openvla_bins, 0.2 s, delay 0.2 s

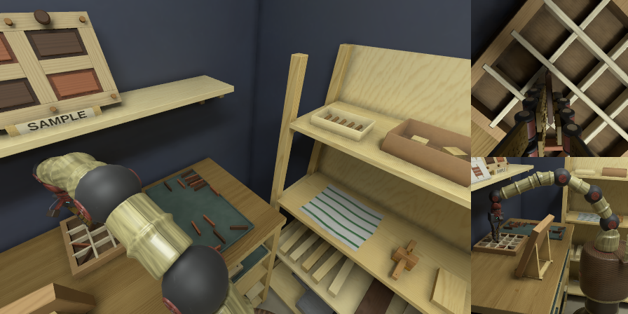R -565 248 848, 1 74 67, 100 4 -6, 7. Base. Camera 771, 1 -81 -59

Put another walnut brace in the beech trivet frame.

129 129 131 118 128 128 1 128 128 128
